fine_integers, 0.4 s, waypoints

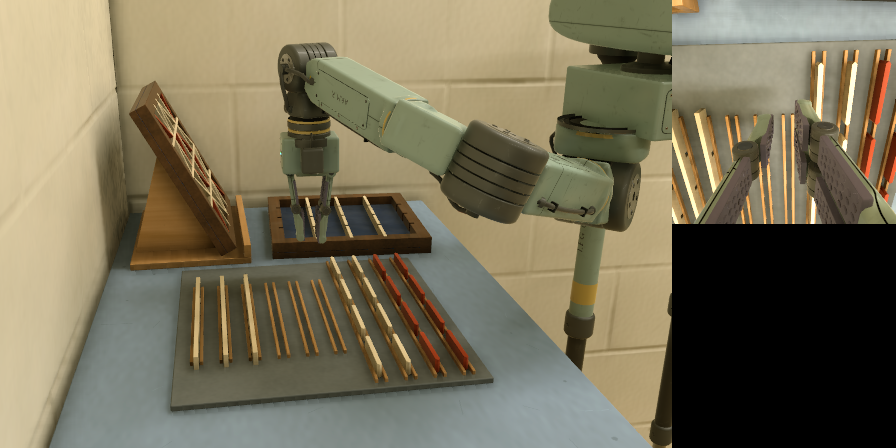R 627 -157 913, -1 0 -100, -98 21 1, 18. Base. Camera 956 851 1281, -33 -89 -32, -94 34 0
62715,-15724,91336,19663,-24388,-13,1799,0,0,0

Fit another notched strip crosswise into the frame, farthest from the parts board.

73954,-3756,89257,19929,-24299,28,1800,2,-2,0
